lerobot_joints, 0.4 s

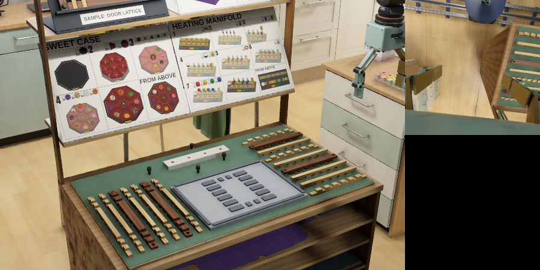R joints 5 23 115 0 41 -5, 671 -61 191, 0 0 -100, 0 100 0, 176. Torso joints 87. Base. Camera -620 1345 950, 78 -43 -45, -49 -87 0
{"j1.pos": 5.4, "j2.pos": 23.5, "j3.pos": 115.3, "j4.pos": 0.0, "j5.pos": 41.3, "j6.pos": -5.4, "grip.pos": 100, "t1.pos": 86.8, "forward.pos": 0.0, "left.pos": 0.0, "turn_left.pos": 0.0}

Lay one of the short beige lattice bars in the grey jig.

{"j1.pos": 5.6, "j2.pos": 23.5, "j3.pos": 115.3, "j4.pos": 0.1, "j5.pos": 41.3, "j6.pos": -5.6, "grip.pos": 100, "t1.pos": 86.7, "forward.pos": 0.0, "left.pos": 35.8, "turn_left.pos": 0.0}
